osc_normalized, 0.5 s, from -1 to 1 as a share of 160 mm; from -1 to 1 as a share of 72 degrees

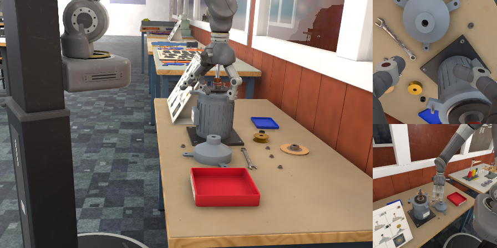R 456 -123 216, 1 0 -100, -30 95 0, 70, tips 0 -57 176, 30 122 160, 0 36 165, -30 124 157. Base. Camera -317 -1035 488, 55 77 -31, 82 -57 4

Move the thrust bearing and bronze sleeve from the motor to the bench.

[0.189, 0.225, 0.223, 0.000, 0.000, 0.000, 0.38, 0.000, 0.101, -0.099, 0.000, 0.000, 0.000, 0.000, -0.012, -0.008, 0.000, 0.000, 0.000, 0.000, 0.000, 0.000]
